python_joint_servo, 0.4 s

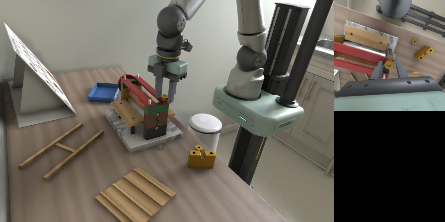R joints 8 18 20 111 -8 52 -7, 490 73 167, 0 0 -100, -38 92 0, 36. Torso joints 498. Base. Camera 851 637 506, -48 -72 -50, -86 51 8
arm.servo_j([0.134, 0.313, 0.346, 1.932, -0.131, 0.915, -0.115])
arm.gripper.move(0.036)
torso.move(0.498)
base.move(0.000, 0.000, 0.000)

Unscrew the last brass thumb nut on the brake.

arm.servo_j([-0.011, 0.301, 0.176, 1.932, -0.068, 0.911, 0.724])
